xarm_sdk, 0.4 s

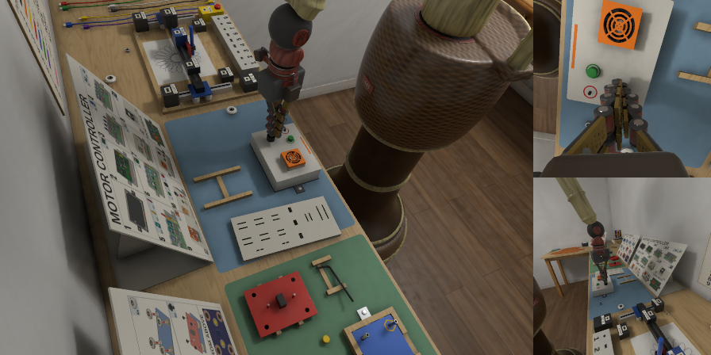R 523 120 85, 0 1 -100, 93 37 1, 0. Base. Camera 775 703 755, -24 -54 -81, -96 27 10
arm.set_servo_cartesian([522.9, 120.0, 85.4, 179.6, -0.3, 111.9])
arm.set_gripper_position(0)
base.move(0.0, 0.0, 0.0)

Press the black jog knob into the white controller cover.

arm.set_servo_cartesian([523.2, 120.1, 80.8, 179.6, -0.4, 111.9])
base.move(0.0, -0.1, 0.0)
